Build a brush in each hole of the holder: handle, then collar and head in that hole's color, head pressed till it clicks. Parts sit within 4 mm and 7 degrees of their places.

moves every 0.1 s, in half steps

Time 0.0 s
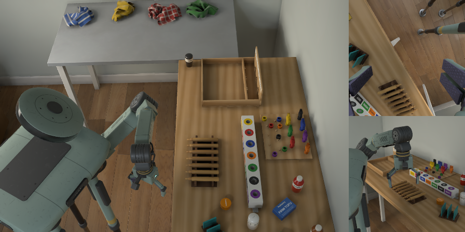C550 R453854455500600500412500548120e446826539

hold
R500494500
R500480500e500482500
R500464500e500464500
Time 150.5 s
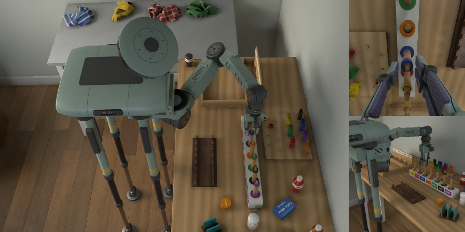C550 R565879542500600500400500502033e530835624

R500490500
R499478502
R505458508
R514442516
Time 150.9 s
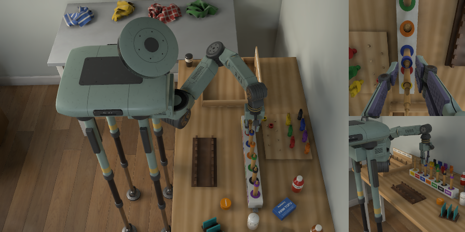C550 R565874543500600500400500502033e530833624

R536454536
R558482562
R569510575
R569528575
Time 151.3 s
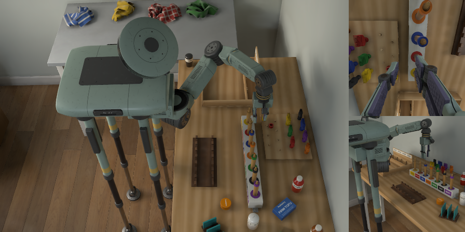C550 R574868552500600499400500502033e528834626

R561552568e482512517
R553572556e481508516
R545584549
R541594544
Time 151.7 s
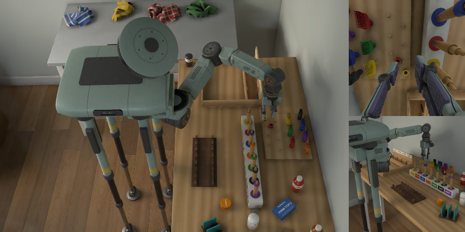C550 R588883567499600500400499502033e525839630

R537588539501500498500
R531576533
R520556524
R512534515
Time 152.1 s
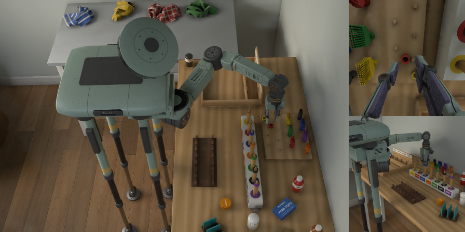C550 R594899575499600500400499502033e526848632

R507516507
hold
R500500500
hold
R500500500
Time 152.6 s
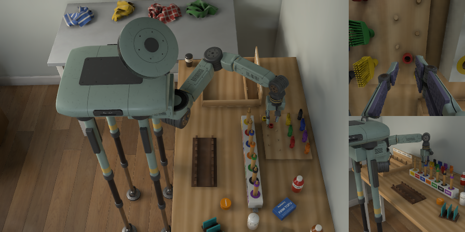C550 R595901576500600500400500502033e525849632

R498508499
R499516497
R499524497
R499530497
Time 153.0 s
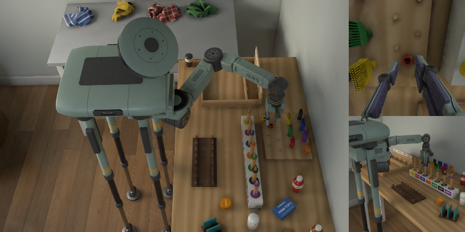C550 R595905575500600500400500502033e526851632

R498530499
R498524499500500500481
R500514500
hold
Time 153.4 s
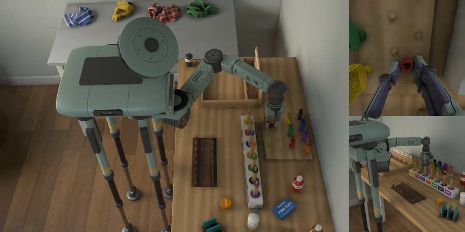C550 R595910575500600500400500502027e526853633

R500502500
hold
hold
R500488500
